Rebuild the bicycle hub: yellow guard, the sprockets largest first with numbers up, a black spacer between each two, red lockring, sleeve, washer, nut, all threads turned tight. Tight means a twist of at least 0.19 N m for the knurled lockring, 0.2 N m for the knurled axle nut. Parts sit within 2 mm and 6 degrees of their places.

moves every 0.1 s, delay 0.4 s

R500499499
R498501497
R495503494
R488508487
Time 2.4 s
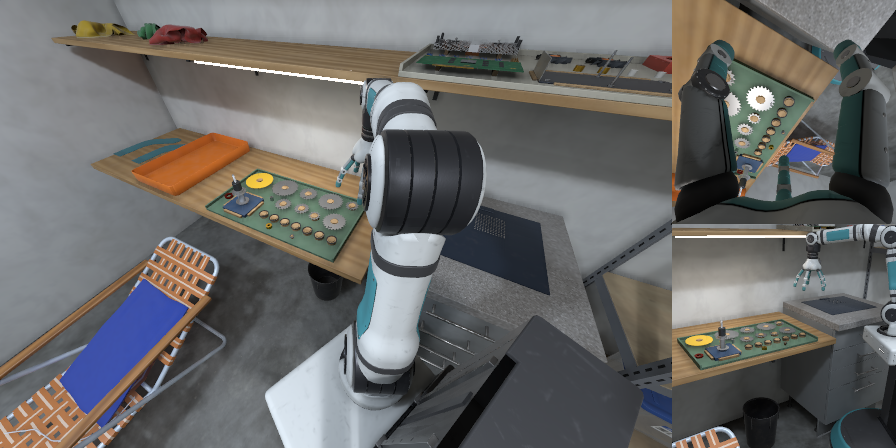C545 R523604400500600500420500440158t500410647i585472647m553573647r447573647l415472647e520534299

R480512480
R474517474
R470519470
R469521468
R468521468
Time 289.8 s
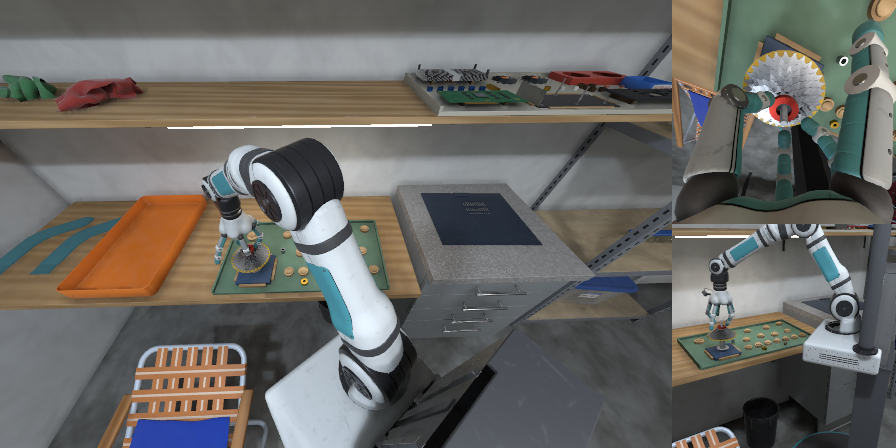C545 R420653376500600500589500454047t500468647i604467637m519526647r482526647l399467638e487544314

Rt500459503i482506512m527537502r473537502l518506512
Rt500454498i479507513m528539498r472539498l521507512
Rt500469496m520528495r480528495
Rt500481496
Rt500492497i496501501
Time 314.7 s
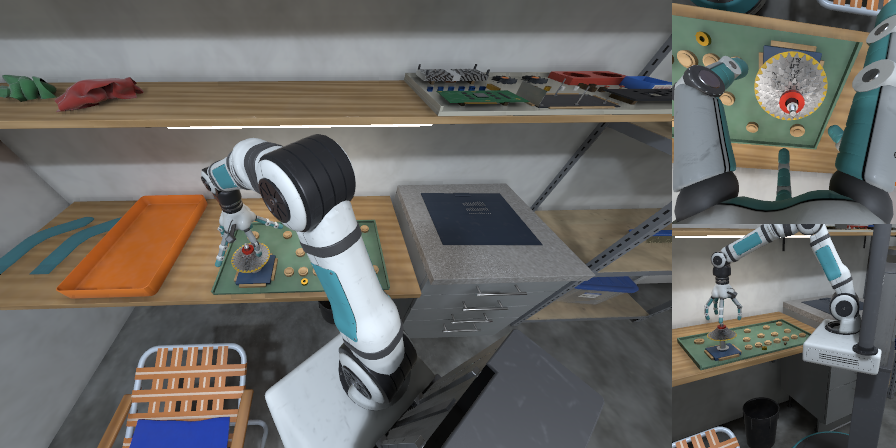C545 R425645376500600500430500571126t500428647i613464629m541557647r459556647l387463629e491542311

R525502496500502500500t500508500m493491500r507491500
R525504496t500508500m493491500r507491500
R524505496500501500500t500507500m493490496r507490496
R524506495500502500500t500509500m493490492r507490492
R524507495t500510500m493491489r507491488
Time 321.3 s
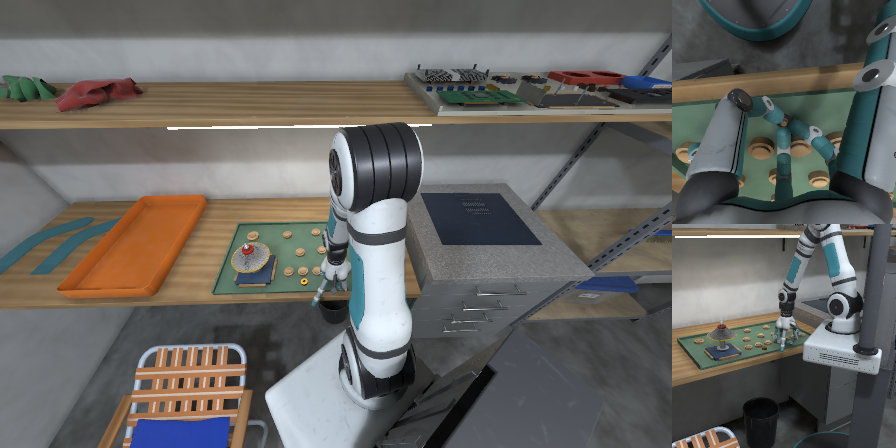C545 R499690362500600500446500584013t500486634i613464629m508511634r491512634l387463629e511538314

R501493500i495502504l504501503
R501491500i495501503
R500488500
R500486499i497501502l502501501
R501484500
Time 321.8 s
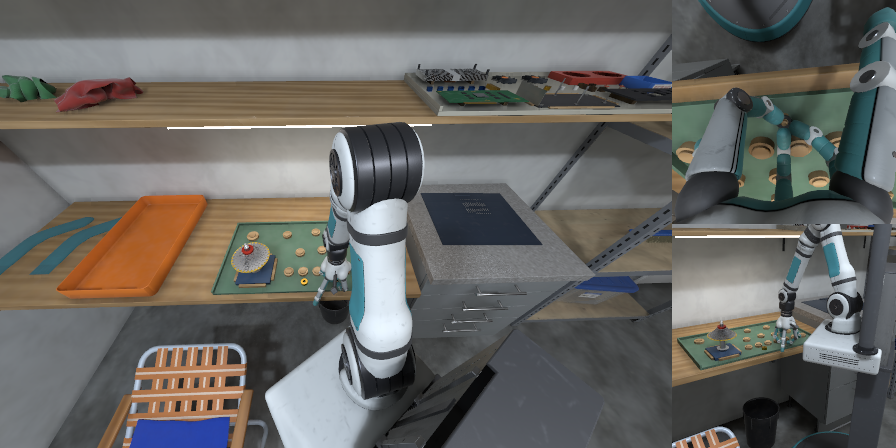C545 R499689362500600500446500584013t500486633i605466636m508512633r491512633l394465636e512538313

R501485500l502501501
R501490500i499500501m498497497l503501502
hold
hold
hold
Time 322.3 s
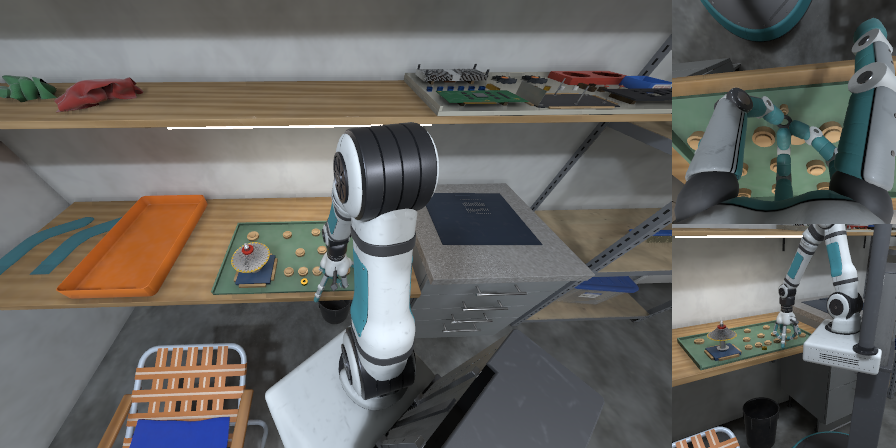C545 R499683362500600500446500584013t500486633i601467639m508512633r491512633l398467638e513536307

R498494500t500504498m497496497r503497498l501501501
R494487501500499500500i499501501l503501502
R483481503500497500500
R471478505500496500500t500504497
R461477507500496500500l502501501
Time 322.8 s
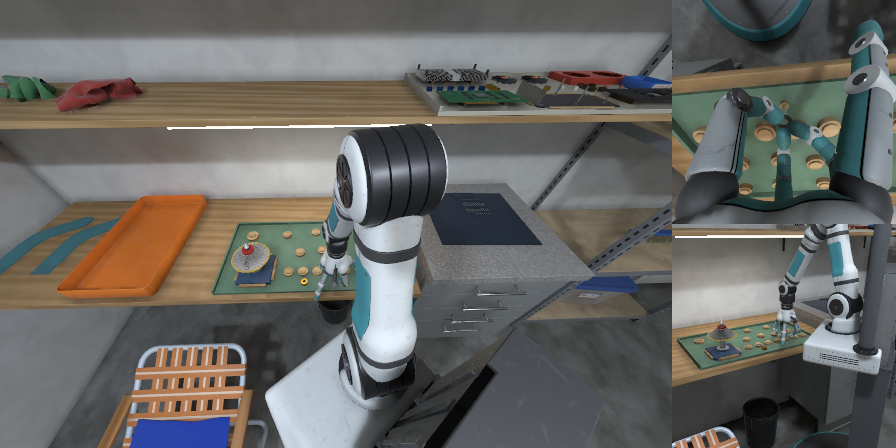C545 R499681362500600500446500584013t500486633i600467640m508512633r491512633l401468640e514535305

R455479509500497500500i500499499
R452480509500497501500i501499499l500500499
R452481509499496501500l498499499
R452480508499496501500i499500500l497499498
R452480509500496501500i499500500
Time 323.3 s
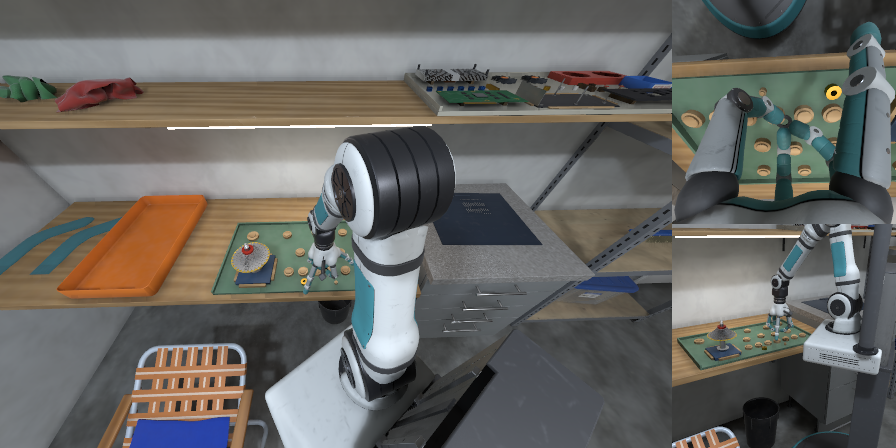C545 R485670365501600500441500581013t500486633i599468640m509512633r491512633l404469642e512534300

R453480508500496501500l498499499
R453481509500496501500
R452481509500497501500
R452481509500497501500l501500501
R453483508500496500500i499501501r502497498l502501501
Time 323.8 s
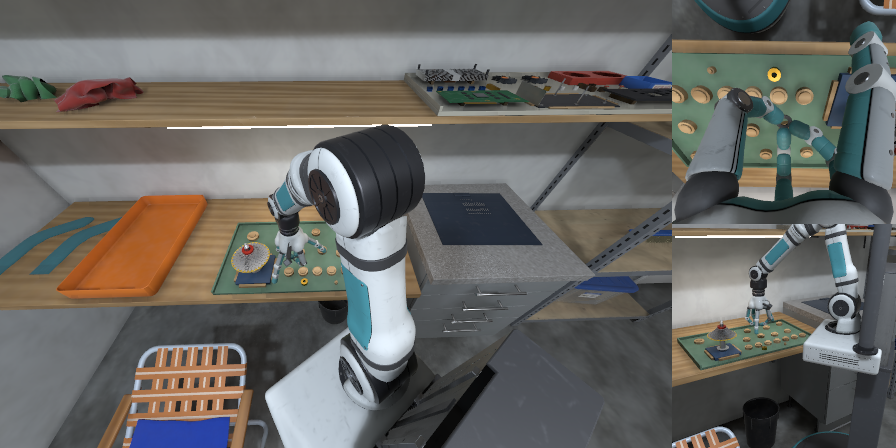C545 R461661369500600500437500577013t500486633i598468640m509512633r491512633l402468640e506535302

R456486508500496500500i498501501
R462492507500496501500i499501501
R470497505500497501500
R481500503500497501500i499500501l501500501
R490502502
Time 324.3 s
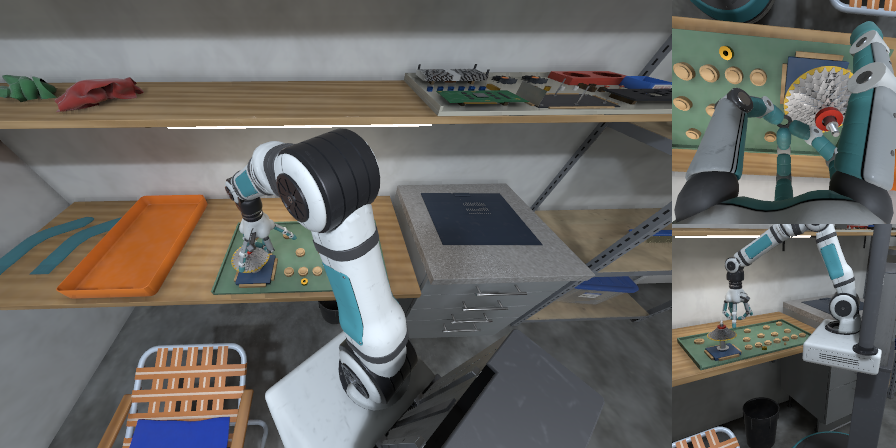C545 R435651374501600500432500573013t500486633i599468640m509512633r491512633l401468640e496539308

R497501501500499501500l502501501
R500500500
hold
Ri499501501
hold
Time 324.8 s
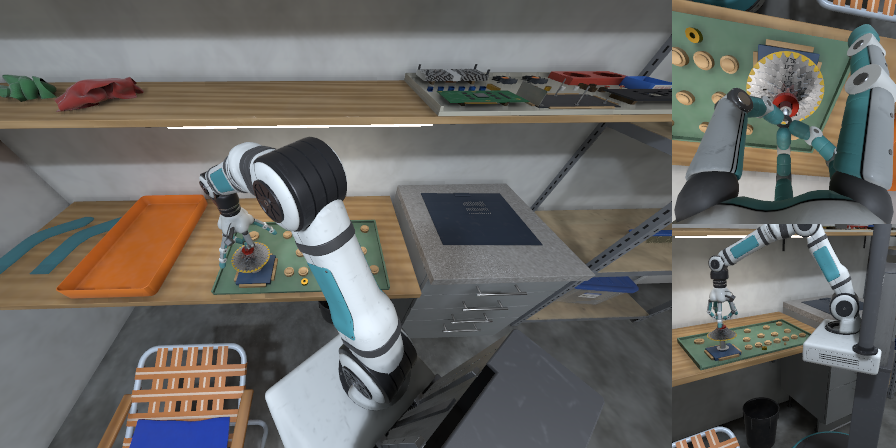C545 R420650376500600500428500569013t500486633i597468641m508512633r491512633l403468641e488544313

hold
R502499500
hold
R502498500
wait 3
R502501500
R502502500
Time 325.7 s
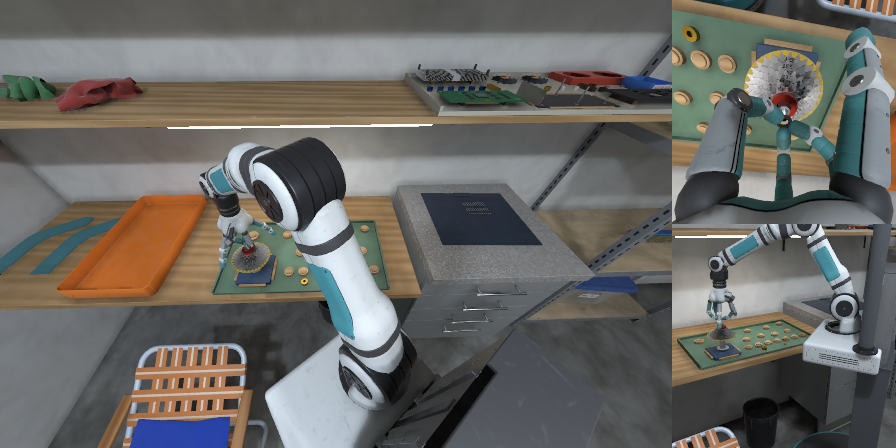C545 R420650376500600500427500569013t500486633i596469642m508512633r491512633l405469642e488544313

R501503500
R501502500
R501502500
R502502500
hold
R502501499
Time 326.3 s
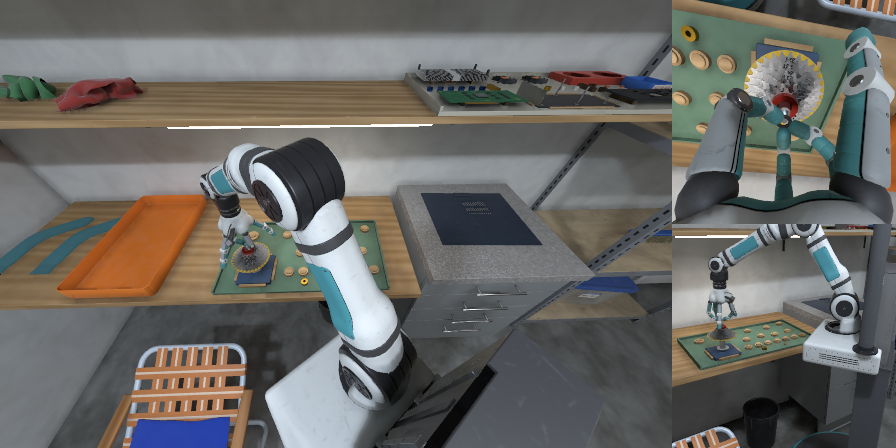C545 R420651376500600500427500569013t500486633i596469642m508512633r491512633l405469642e488544313

hold
R501500500
Ri501499499r502498499
hold
hold
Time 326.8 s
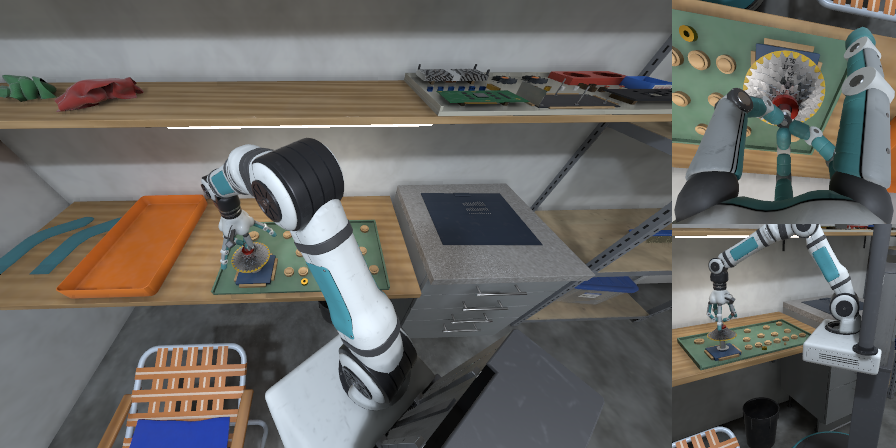C545 R421652376500600500427500569013t500486633i596469642m508512633r491512633l405469642e487544313

R501502500
R501505500
R502506499
R502504499m498497498l499500500
Rt500501499m499499499r501499499
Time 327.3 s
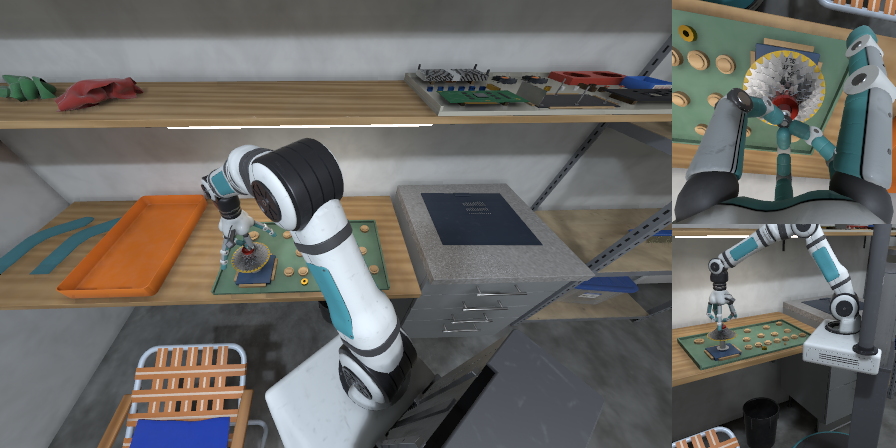C545 R420653376500600500427500569013t500486633i596468642m509512633r491512633l405469642e487545314

Rt500499500m500501500r499500500l501500500
Rr499501500l501500500
Rt500498500m501501500
Rt500498500m501501500r499502500
Rt500497500i505499497m502503500r498503500l495498497
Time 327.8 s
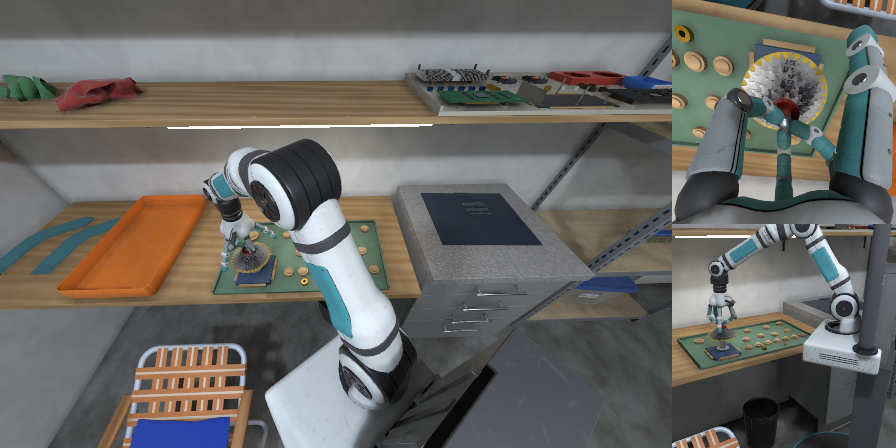C545 R421655376500600500427500569013t500486633i596468641m509512633r491512633l404469642e486545314

Rt500494500i510497493m504505500r497505500l490497494
Rt500493499i512496491m504506499r496506499l489496493
Ri511496492l490497492
Ri508498494l492497493
Rt500499500i505499496m501501500r499501500l494498495
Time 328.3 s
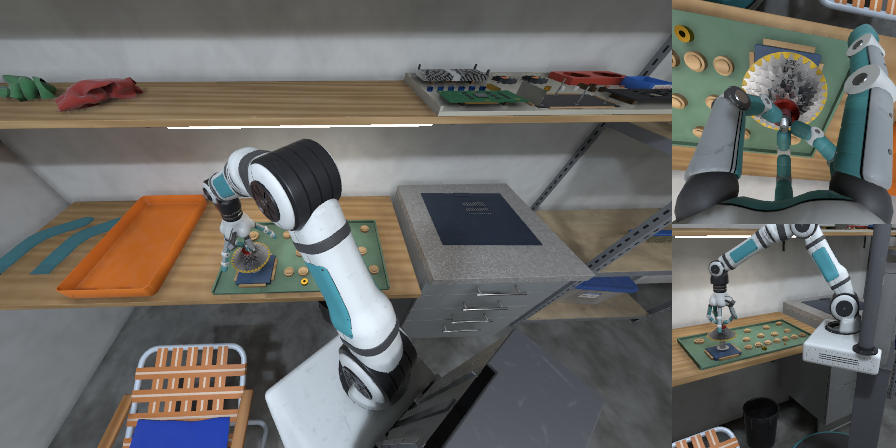C545 R421655376500600500427500569021t500482633i600467639m510515633r489515633l401468639e486545314

hold
R501498500l498499498
R501497500
R501494500
R502492500
R502494500
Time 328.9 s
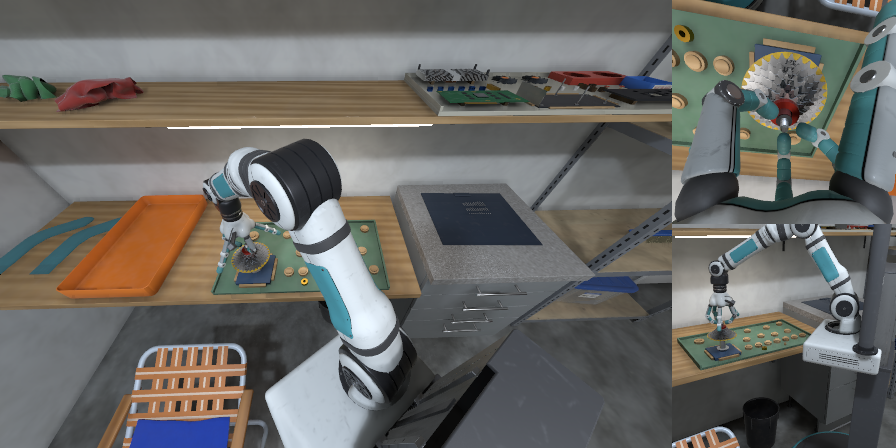C545 R421655376500600500427500569031t500476632i612464630m514519632r486519632l388464630e486545314

hold
hold
hold
Rt500493507i497501503m505507507r496506507l503501504
Rt500476515i488503509m517523516r484523516l512504510
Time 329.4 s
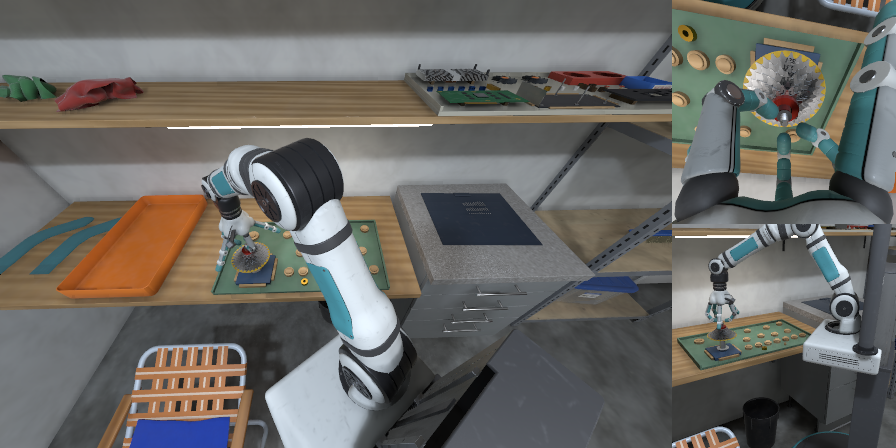C545 R421653376500600500427500569031t500476632i612464630m514519632r486519632l388463629e487544314

Rt500450516i479506514m530541516r471540516l521507515
Rt500446508i477507513m530542508r469542508l523508514
Rm524533499r475534499l517506509
Rt500479496i492503504m513518496
hold
hold
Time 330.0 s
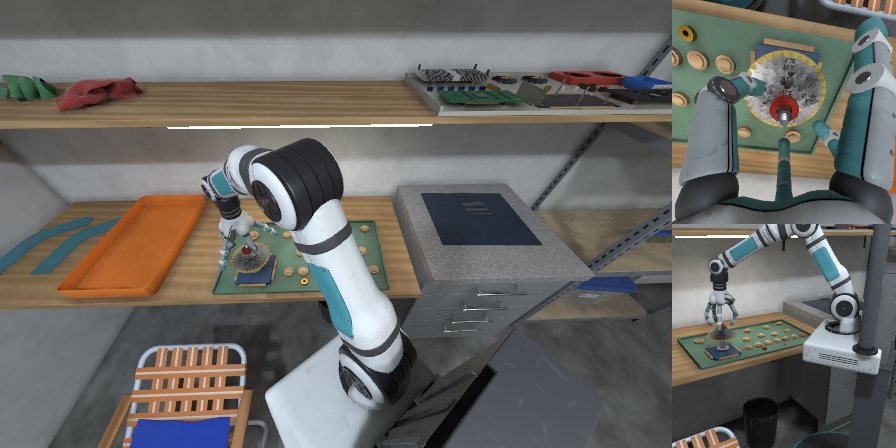C545 R420653376500600500427500569101t500441650i598468641m534547650r466547650l401468640e487544314

hold
hold
R501498499500497500500t500505500i497501500m499498500r501498499l503501500
R501497499500494500500t500509500i494502500m497495500r503496500l506502500
R502496500500492500500t500511500i492503500m495493500r505493500l509503500
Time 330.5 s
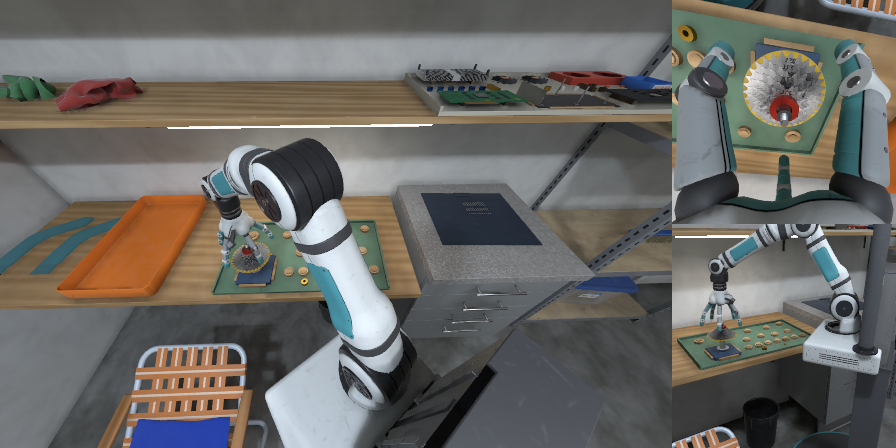C545 R421653376500600500427500569158t500410646i586472647m552572647r447573647l414472646e487544314

R504495500500490500500t500510500i491503500m494492500r506492500l510503500
R506494499500488500500t500508500i490503500m494492500r506491500l510503500
R507493498500488500500t500506500i490503500m494491500r506492500l510503500
R509494497500488500500t500504500i490503500m493491500r506492500l510503500
R512495497500488500500t500504500i489503500m493491500r507491500l511503500
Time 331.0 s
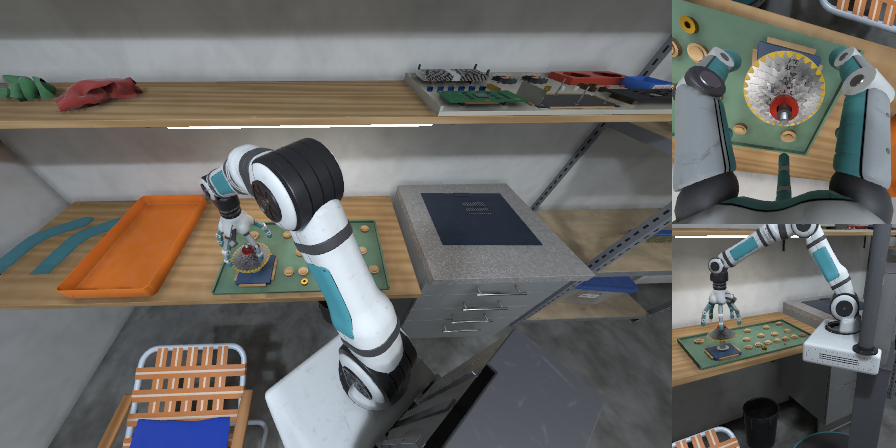C545 R421652376500600500421500562147t500420647i579475647m548566647r451567647l422475647e487544313

R514496496500488500500t500506500i489503500m493491500r506491500l511504500
R516497496500488500500t500507500i489504500m494491500r506491500l511504500
R517498495500488500500t500508500i490504500m493491500r506491500l511504500
R518499495500488500500t500508500i489504500m493491500r507491500l511504500
R519500495500488500500t500508500i489504500m493490500r507491500l511504500
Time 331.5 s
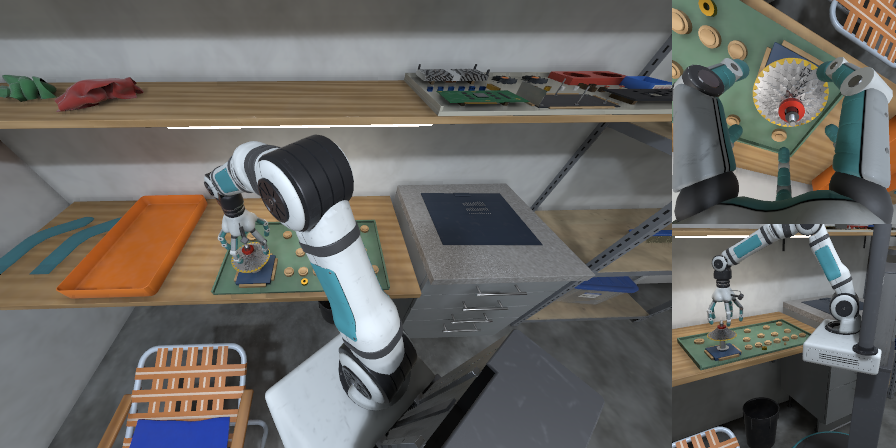C545 R425649375500600500409500542119t500429647i563479647m538553647r461554647l437479647e490542311

R519501495500488500500t500509500i489504500m493490500r507491500l511504500
R519502495500488500500t500509500i489503500m493490500r507490500l512503500
R518502495500488500500t500510500i489503500m493490500r507490500l512503500
R518504495500488500500t500510500i488504500m493490500r507490500l512503500
R518505495500488500500t500511500i488504500m493490500r507490500l511504500
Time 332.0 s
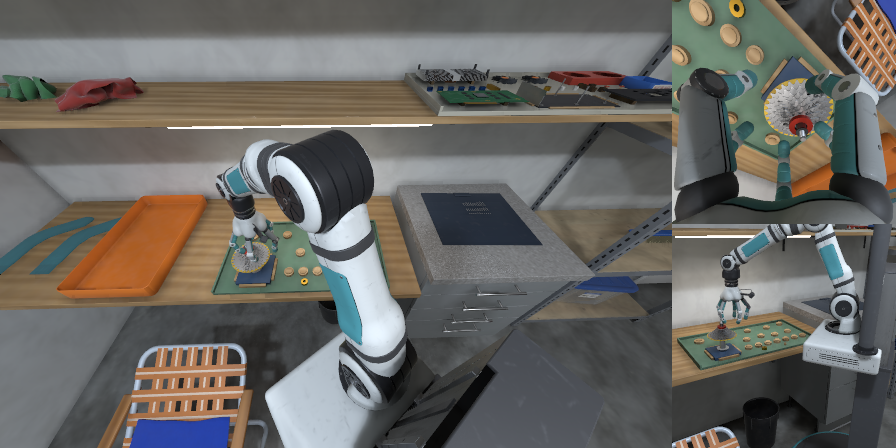C545 R434649373500600500402500521089t500442647i547485647m529540647r470541647l453485647e496539308

R518506495500488500500t500511500i488504500m493490500r507490500l511504500
R518506496500488500500t500511500i494502500m496495500r504495500l505502500
R518506496500488500500t500511500i494502500m497496500r504495500l505502500
R517507495500488500500t500511499i496501499m498498499r503497499
R517508495500488500500t500503499i494502498m497495498r504495498l505502498
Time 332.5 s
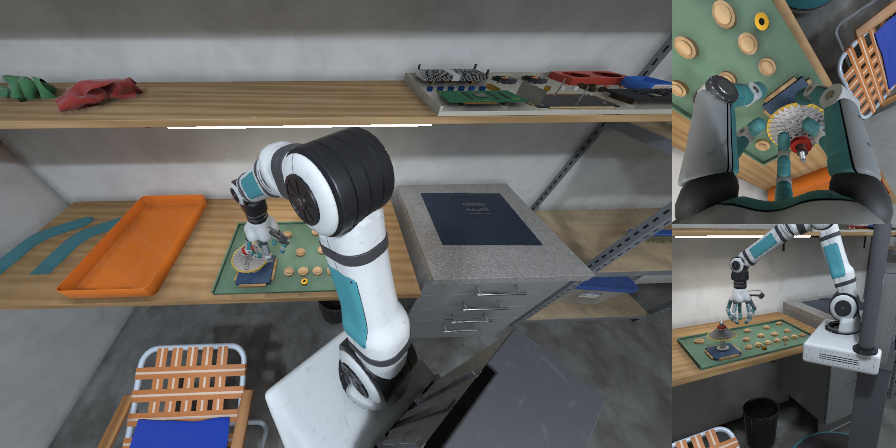C545 R443652370500600500400500498056t500457647i531490647m518525647r480527647l470490647e500537305

R517508495500488500500t500511495i483506491m490485491r511485491l517506491
R516509496500488500500t500502500i500500501m501500500r500499500l501500500
R515509496500488500500t500502501i504499502m502504502r498503502l496499502
R516510496500489500500t500499503m505508504
R516509495500489500500t500505498i493502496m496495497r504495497l506502497
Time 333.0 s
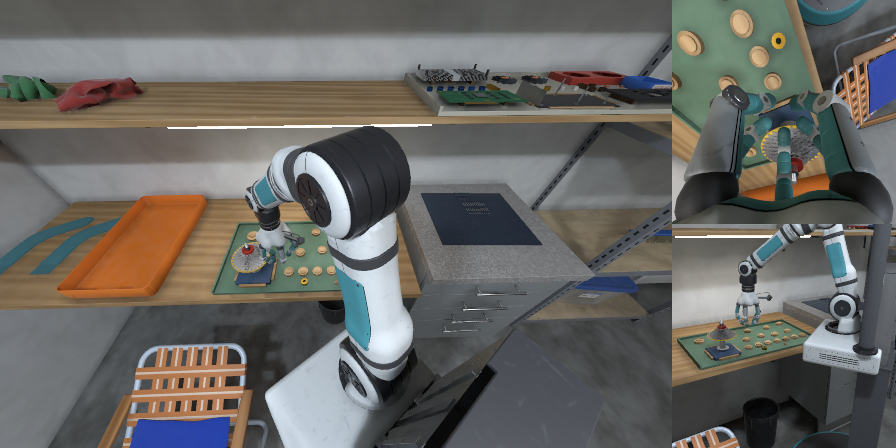C545 R451656368500600500403500475034t500471646i522493646m513518646r486519646l478493646e504536302

R515509496500488500500t500501500i502499500m501501500r499501500l499499500
R515510496500488500500m501502501l498499501
R514510496501488500500
R513510496501488500500
R511509497500488500500r499501501
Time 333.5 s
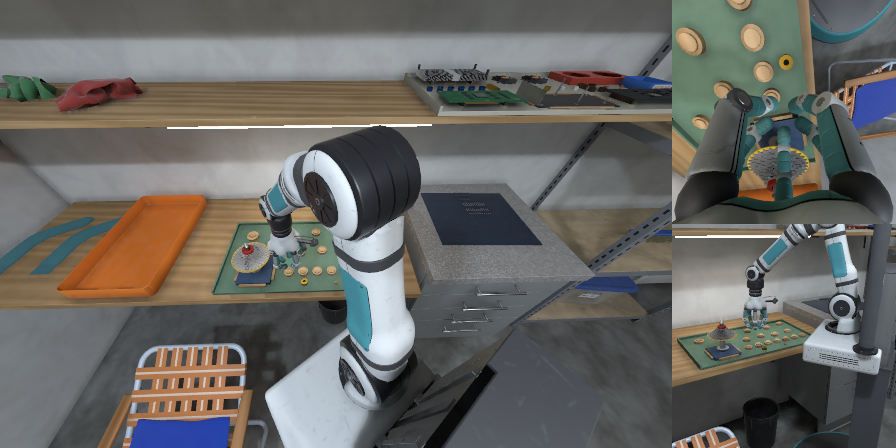C545 R460662366500600500412499453024t500477645i518494644m511515644r489515644l482494644e506535301

R510509497500488500500
R509508498500488500500
R508508498500488499500
R506507498500488500500
R505507498500488500500
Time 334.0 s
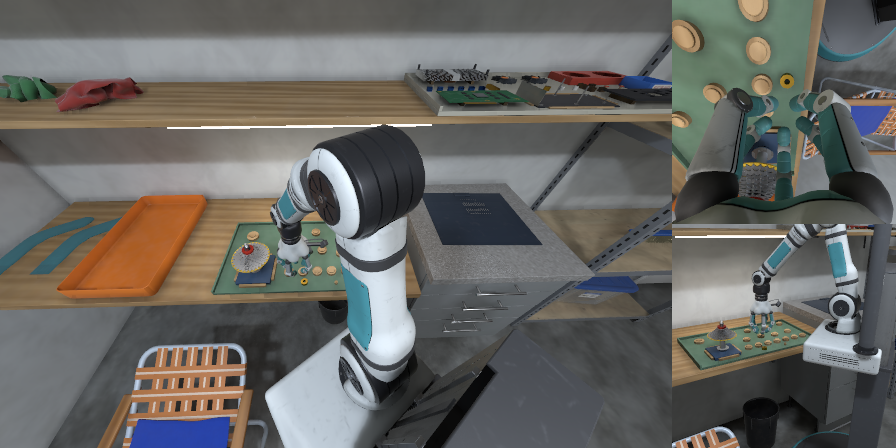C545 R466667364500600500423500436032t500475646i523492646m514520646r486519646l477493647e507535302

R505506499500488500500
R504505499500488500500
R502504499500488500500
R502504500500488500500
R501502500500491500500
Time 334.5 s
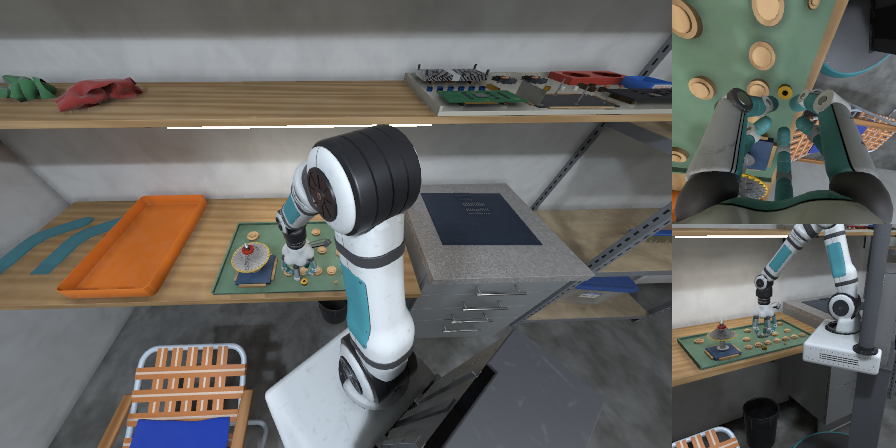C545 R469672363500600500442500419033t500475646i523492646m514520646r486520647l477493647e506536304

R501501500500494500500
R501500500501496500500
hold
hold
R501504499
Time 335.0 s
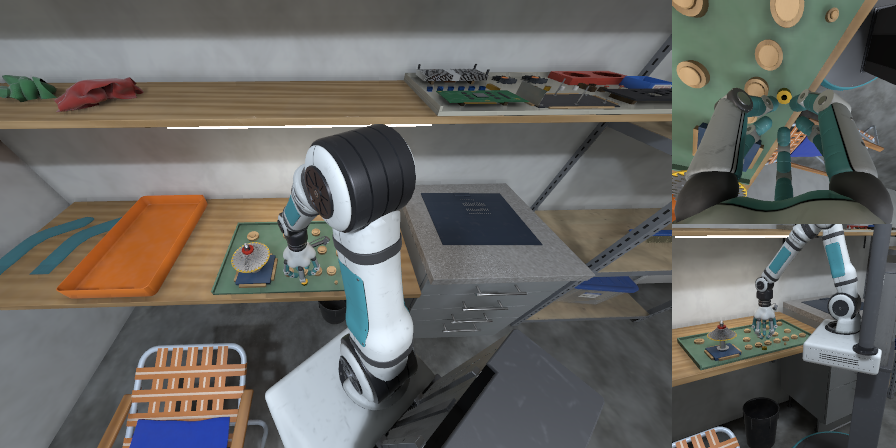C545 R469674363500600500457500410033t500475646i523492646m514520646r486520647l477493647e506536305

R501510499
R501517500
R501522500
R500523499
R500521499
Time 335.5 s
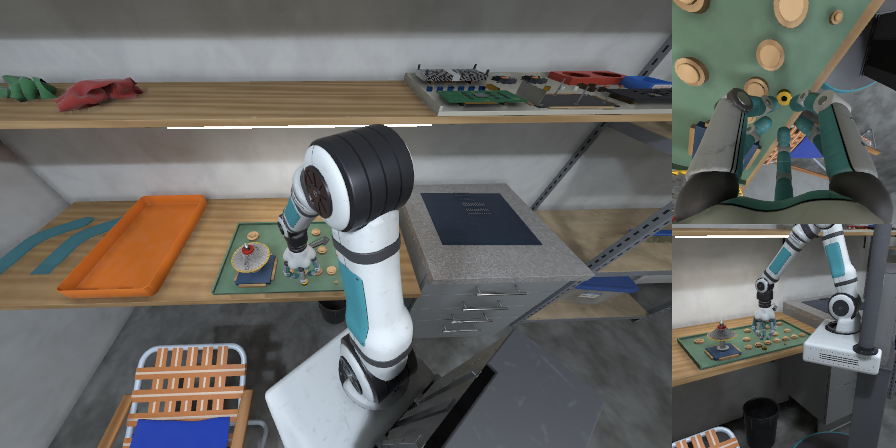C545 R469675363500600500459501409033t500475646i523492646m514520646r486520647l477493647e505536305

R501516499
R501510500
R501504500
hold
hold
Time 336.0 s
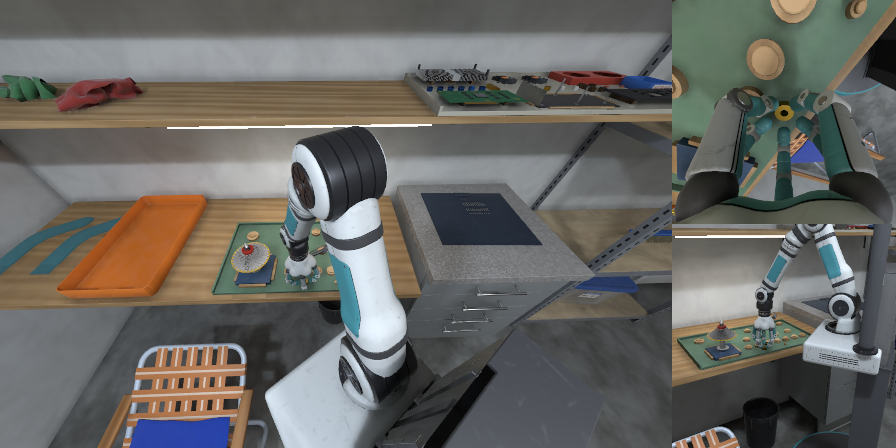C545 R469687363500600500459500409033t500475646i523492646m514520646r486520647l477493647e500540314

Rt500501500i499500500m499499500r501498500l502500500
Rt500504500i496501500m497496500r503496500l505502500
Rt500508501i493502501m495493500r503496500l508503500
Rt500510501i491503501m497496500r503496500l505502500
Rt500504500i495502500m497495500r504495500l505502500
R501500499i498501499m499498499r501499499l502500499
Rt500505496i494502496m496493496r504494496l507502496
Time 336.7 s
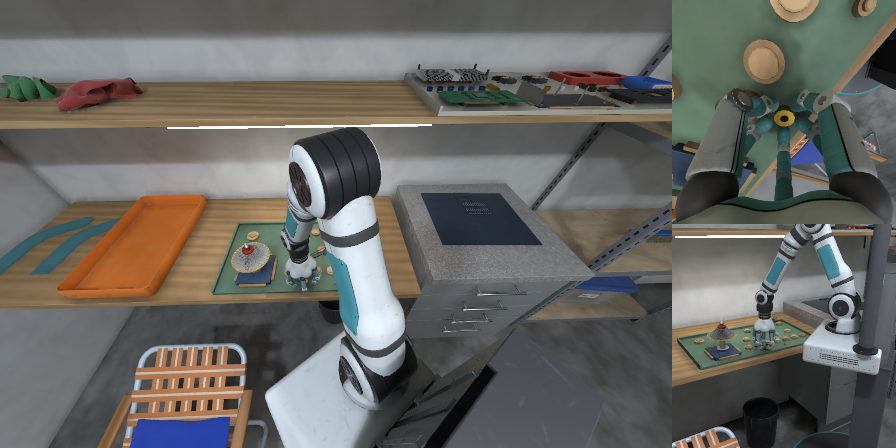C545 R469688363500600500459501409030t500476646i523493646m513519647r486518647l478493647e499541315

Rt500509496i489503494m493490494r506491494l511503494
R501499500t500509496
R501496500i491503495r506492495l510503495
R501491500
R501487499
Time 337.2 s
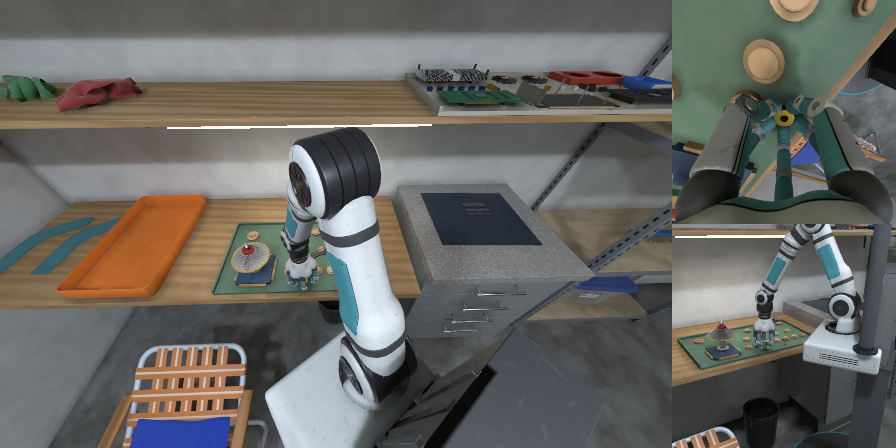C545 R469689363500600500459501409021t500482647i517494647m511515647r489515647l483495647e499541315

R502485499
R501487500
R501490500
hold
hold
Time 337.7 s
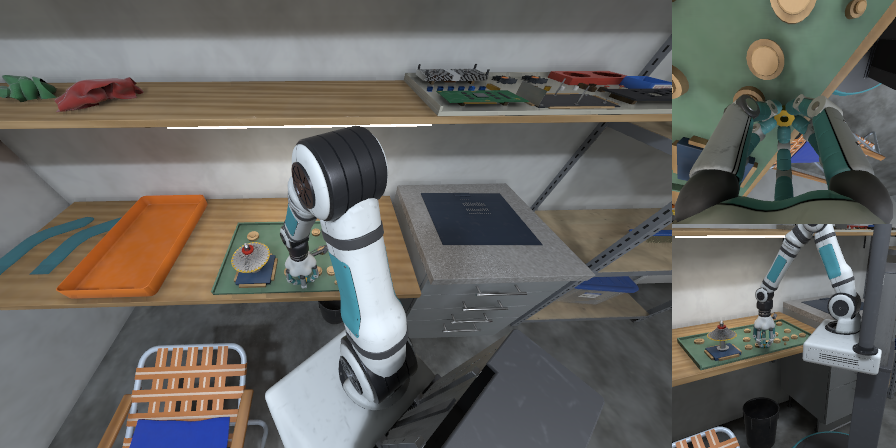C545 R469685363500600501459501409021t500482647i517494647m510515647r489515647l483495647e500540313

hold
hold
hold
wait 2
R499494500499496500500
R496487500500492500500
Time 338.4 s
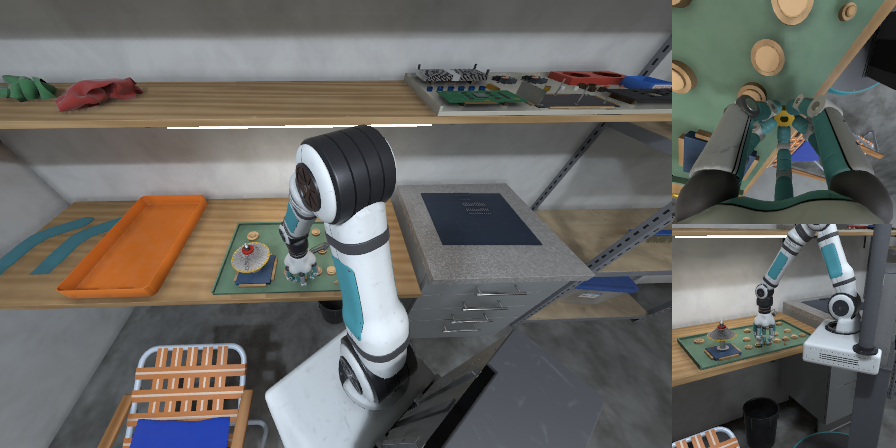C545 R469682363500600500459501409021t500482647i517494647m510515647r489515647l483495647e502538310

R488477503500487501500m495490494r505492495
R479470506500484501500
R470467509500482500500
R464466510500482500500
R462466510500482500500
R462467511500482500500
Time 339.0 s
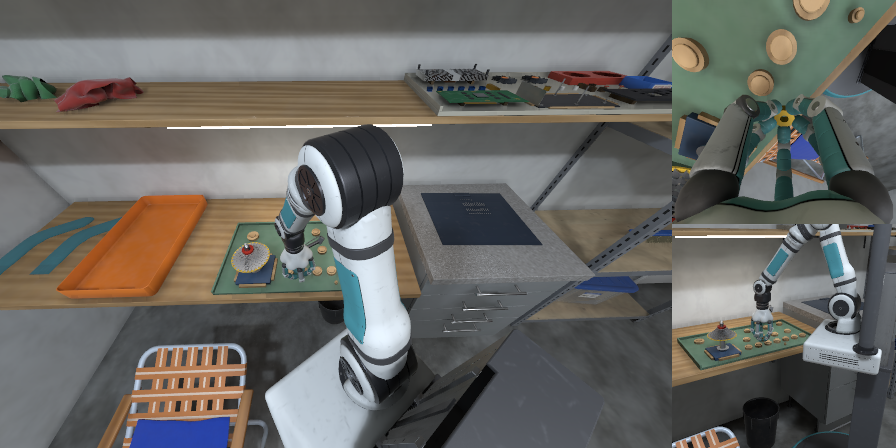C545 R464673364500600500475500403021t500482647i517494647m511515647r489515646l483495647e503537306

R461467511499482500500
R461468511499482500500
R461472511500482501500
R461477511500482501500i491504495m494491495r504492496
R465485510500482501500
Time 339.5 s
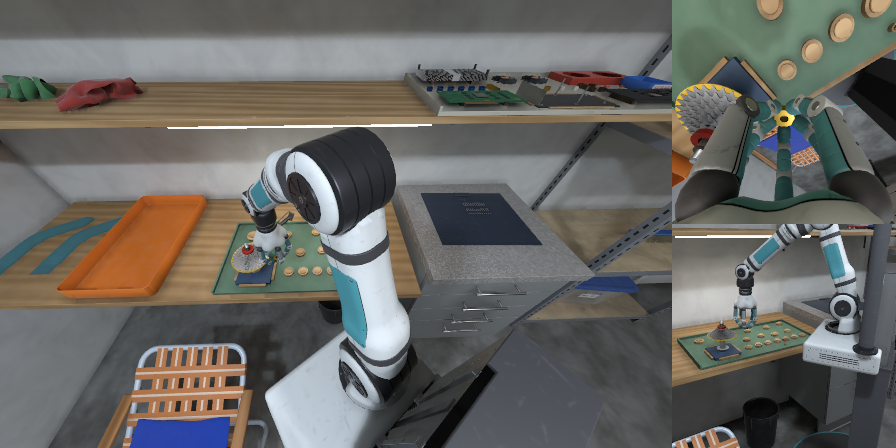C545 R445657370501600500506500400021t500482647i517494647m511515647r489515646l483495647e501537305

R472494508500482501500
R482499505500485501500
R490501503500490500500
R497501501500495500500
hold
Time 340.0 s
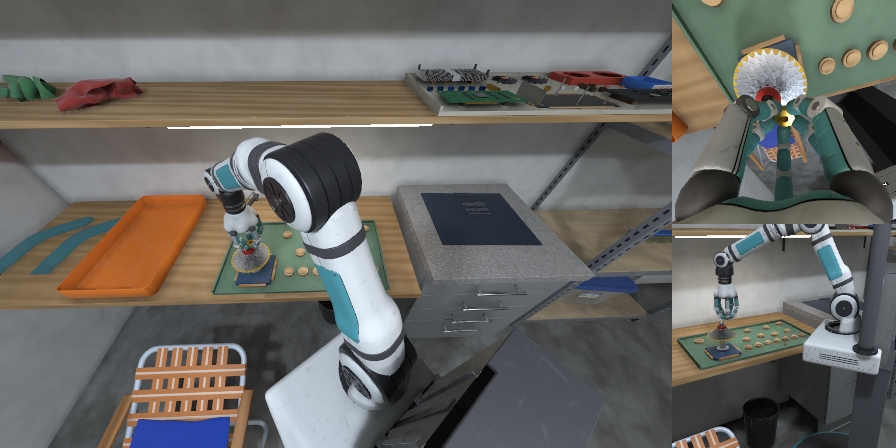C545 R425646375500600500539500408021t500482647i517494647m510515647r489515646l483495647e492541310

hold
hold
R501500501
R501501501
R501502500
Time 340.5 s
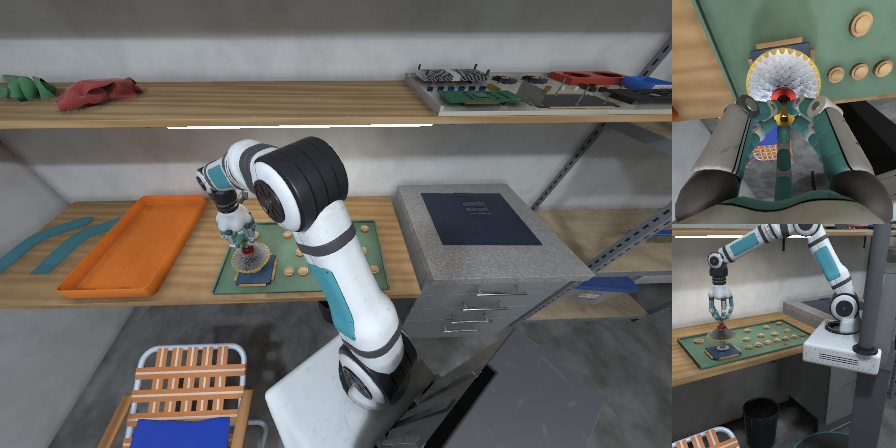C545 R420646376500600500551499414021t500482647i517494647m510515647r489515646l483495647e489543312

R501502499
R501502499
R502501500
R502501500
R501501500
hold
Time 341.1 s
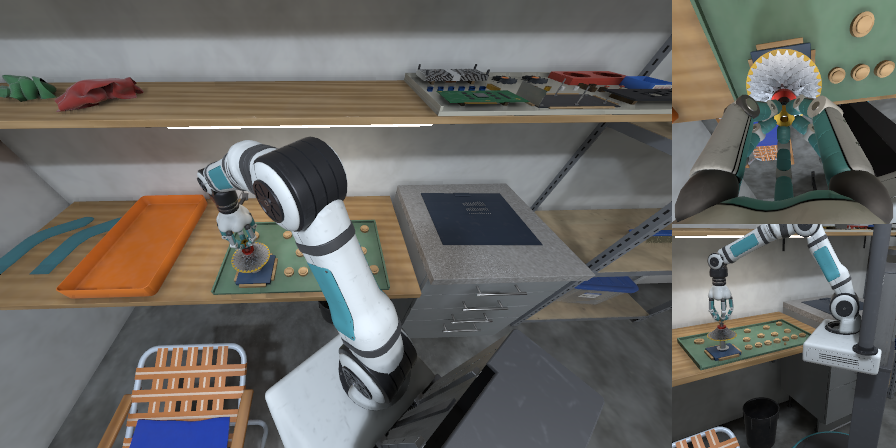C545 R420647376500600500551500414021t500482647i517494647m510515647r489515646l483495647e488544312

hold
Ri491503496m495490495l509504495
hold
hold
R502501500
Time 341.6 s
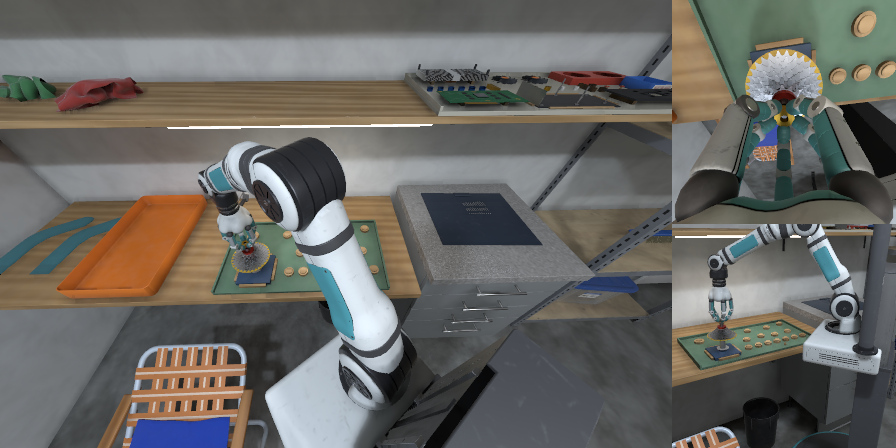C545 R420649376500600500551499414021t500482647i517494647m510515647r489515646l483495647e488544313

R502503500
R501503500
R501502500
hold
Rr507493495l509502495
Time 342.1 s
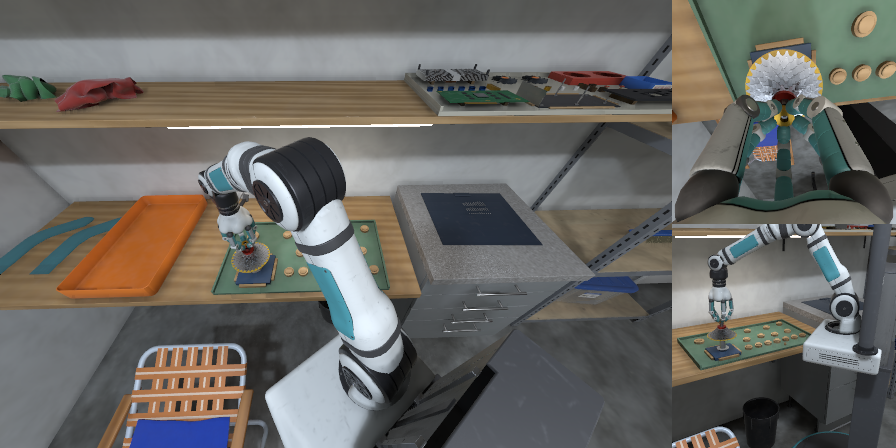C545 R420649376500600500551499414021t500482647i517494647m511515647r489515647l483495647e488544313

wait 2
R502501499500521501500t500511494i488506492m491487491r509490493l513502493
R502501499500543500500t500513493i486507491m490485490r510489492l515503492
R502500499500552500500m489486490l515502492
R501500499500553500500m489487491
R501500499500553500500i487508492
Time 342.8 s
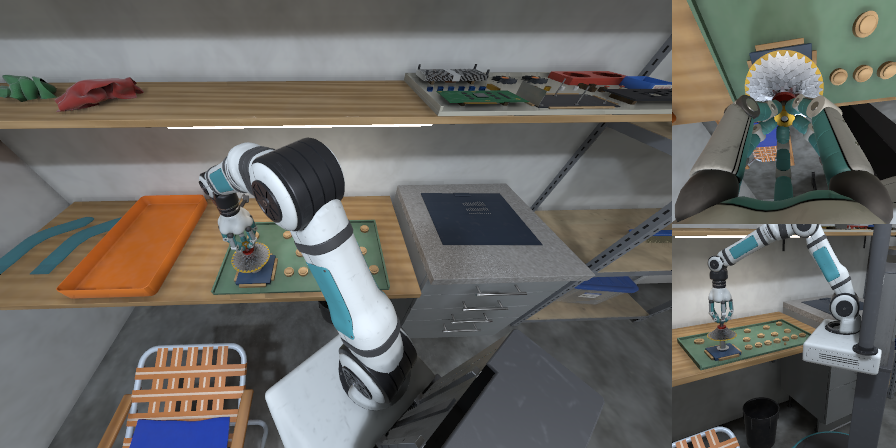C545 R420650376500600500548500412021t500482647i517493647m511515647r488515646l483496646e488544313

R501500499500553500500l515501493
R501500499500553500500
R501500499500553500500
R501500499500553500500i487509492m488487491r510489493l515501492
R501500499500552500500
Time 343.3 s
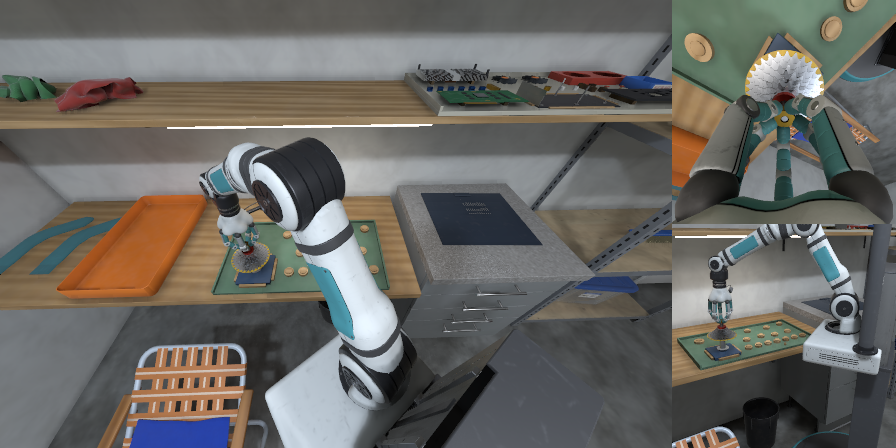C545 R420650376500600500456500410020t500483647i516493646m511514647r489514646l484496646e487544313

R501500499500552501500
R501500499500553501500i487509492l516500492
R500500500500553500500
R500500500499552500500
R500500500500552501500
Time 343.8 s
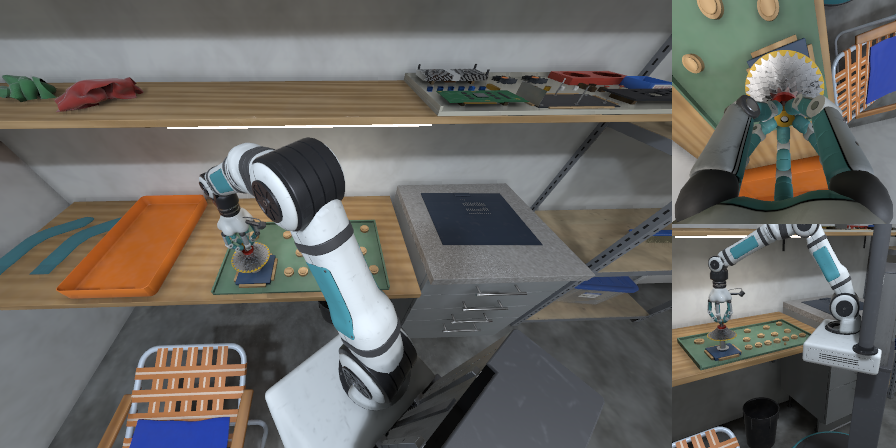C545 R420650376500600500403501477020t500483647i516493646m511515647r489514646l484496646e487544313

R500500500500553501500
R500500500500553500500
R500500500500553500500i487510492r511490492l516500492
R500500500500552500500
R501500500500552501500
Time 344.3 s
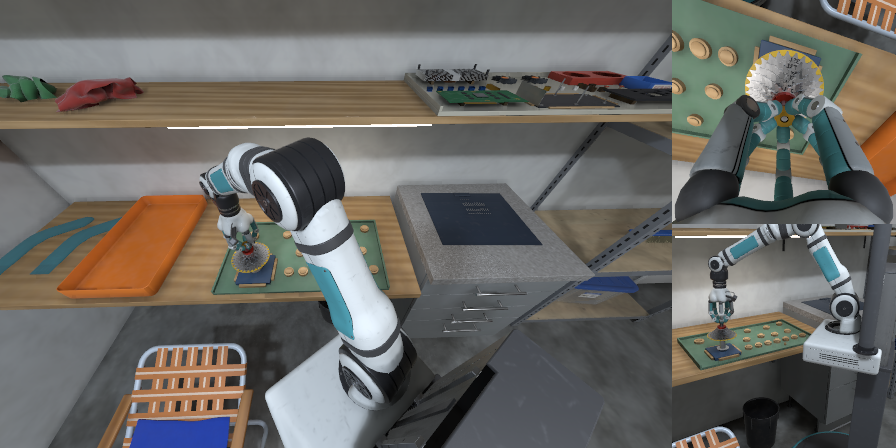C545 R420650376500600500433500574020t500483647i516493646m511514647r488514646l484495646e487544313

R501500500500553501500
R501500500500553500500
R501500501500553500500
R501500501500552500500
R501499500500552500500
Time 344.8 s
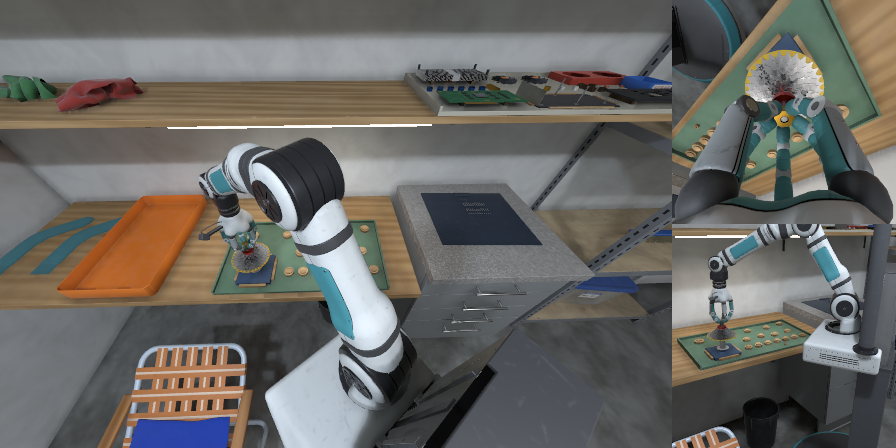C545 R420650376500600500524500597020t500483647i516494647m510515647r488514646l484495646e487544313

R501500500500553500500
R502500500501553500500
R502499500501553500500m488487490r512490492
R502499500500552500500t500511494i487507493m489487491r511490493l515501493
R502500500500538501500t500505497i494505497m494494496r506495497l507500497
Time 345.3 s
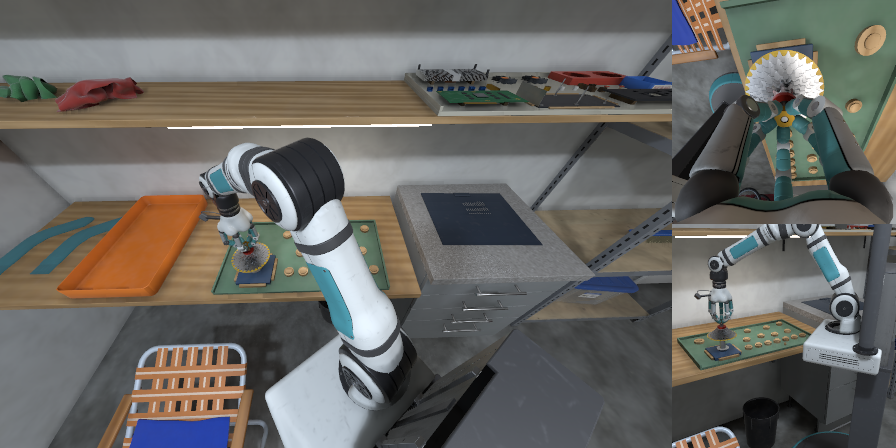C545 R420650376500600499590500543020t500483647i517494647m510515647r488514646l484495646e487544313

R502500500500517501500t500499500i500501500m500499500r499500500l500499500
R502500500500503500500i501500500m500501500
R502502500m500501500r500501500l499500500
R502502500500485500500t500500499i501500499r500501499l500500499
R502501500500464500500t500499499i502500499m501501499r500502499l499500499
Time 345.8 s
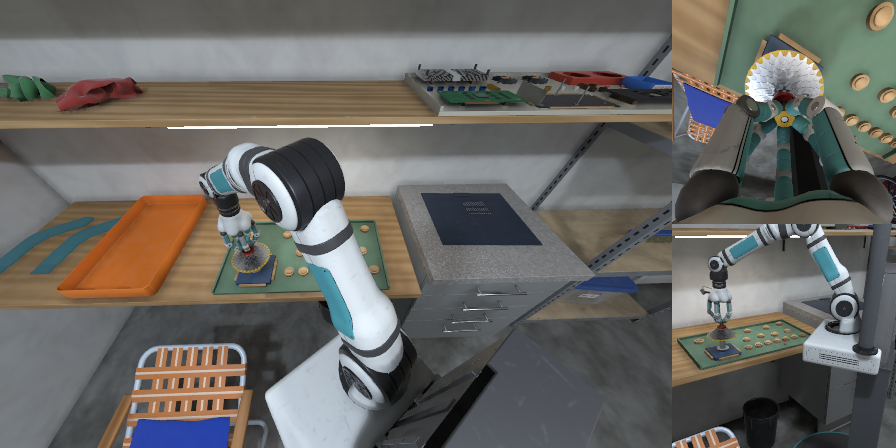C545 R420650376500600500590500457020t500483647i517494647m510515647r488515647l484495647e488544313

R502500499500451500500t500494499i505499499m504504499r497505499l495498499
R501499499500447500500t500493499i505499500m505505499r497505500l494498499
R501498500500447500500t500495500m503503500r498503501
R501499500500448500500t500499501r500501501l498499501
R501499500500448501500
